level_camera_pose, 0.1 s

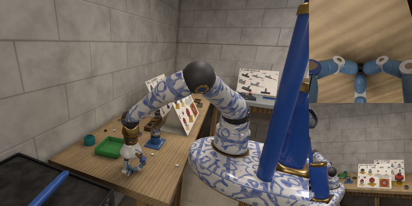R -84 550 663, 1 100 0, -99 1 -14, 11, tips 0 -13 132, 11 7 132, -12 7 132. Base. Camera 1416, 1 32 95, 100 -3 0
R479638416501600500401501486011t500500500i500500500m500500500 B500500500

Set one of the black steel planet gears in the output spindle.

R479637416501600500401501486000t500505497i493496495m508496495
